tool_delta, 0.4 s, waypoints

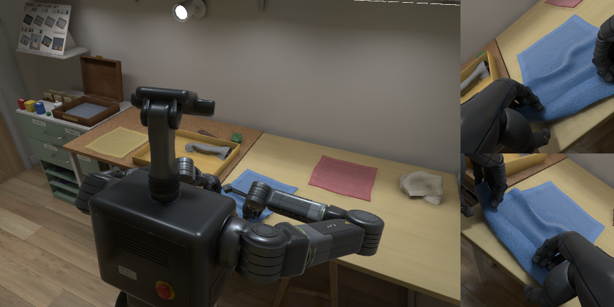R 49 828 854, -23 97 -2, 24 8 97, 36, tips 15 21 124, 21 72 125, 5 72 125, -12 72 122, -27 74 109. L -72 808 943, 10 99 -3, -56 3 -83, 30, tips 15 -24 124, 21 -69 125, 4 -69 125, -13 -70 122, -28 -71 110. Base. Camera 1602, 0 54 84, 100 1 0

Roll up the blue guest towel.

R480496499501500501501t500500500i500500500m499502501r500501500l500500500 L518502509506502500500t500499500i500500500m500500500r500501500l501501500 B500500500
